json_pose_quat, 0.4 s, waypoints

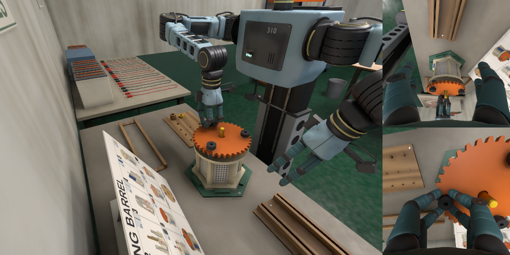R 357 33 183, 0 0 -100, 12 99 0, 11, tips 19 -15 131, 19 11 131, -19 12 131, -19 -11 131. L 319 331 215, 7 -42 -91, 98 17 0, 112, tips 19 66 131, 19 -66 131, -19 -66 131, -19 66 131. Base. Camera 704 511 538, -42 -73 -54, -86 50 -1
{"right": {"position": [0.357, 0.033, 0.183], "rotation": [0.000, 0.063, 0.998, -0.002], "gripper": 0.011, "thumb": [0.019, -0.015, 0.131], "index": [0.019, 0.011, 0.131], "middle": [-0.019, 0.012, 0.131], "ring": [-0.019, -0.011, 0.131]}, "left": {"position": [0.319, 0.331, 0.215], "rotation": [0.166, 0.627, 0.748, -0.140], "gripper": 0.112, "thumb": [0.019, 0.066, 0.131], "index": [0.019, -0.066, 0.131], "middle": [-0.019, -0.066, 0.131], "ring": [-0.019, 0.066, 0.131]}, "base": [0.000, 0.000, 0.000]}

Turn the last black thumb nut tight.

{"right": {"position": [0.356, 0.033, 0.184], "rotation": [-0.001, 0.291, 0.957, -0.002], "gripper": 0.000, "thumb": [0.019, 0.013, 0.116], "index": [0.019, -0.026, 0.104], "middle": [-0.019, -0.024, 0.105], "ring": [-0.019, 0.027, 0.103]}, "left": {"position": [0.319, 0.330, 0.215]}}
